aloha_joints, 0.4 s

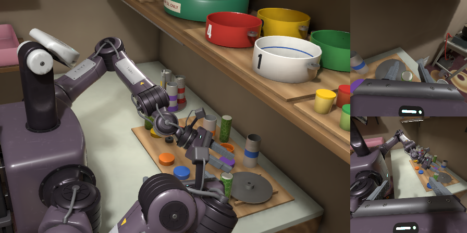R joints 88 119 -41 116 -76 87 -122, 254 -322 327, 21 91 -36, 98 -22 0, 110. L joints 114 25 -101 116 -38 -32 -44, 525 -119 158, 70 -57 -42, -63 -77 0, 52. Torso joints 529. Base. Camera -41 -868 827, 40 77 -50, 90 -43 5
[1.992, 0.435, -1.758, 2.028, -0.669, -0.561, -0.762, 0.47, 1.535, 2.073, -0.714, 2.024, -1.332, 1.522, -2.127, 1.00, 0.529, 0.000, 0.000, 0.000]

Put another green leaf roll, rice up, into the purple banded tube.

[1.943, 0.435, -1.803, 2.032, -0.593, -0.605, -0.825, 0.47, 1.534, 2.074, -0.714, 2.024, -1.332, 1.523, -2.129, 1.00, 0.529, 0.000, 0.000, 0.000]
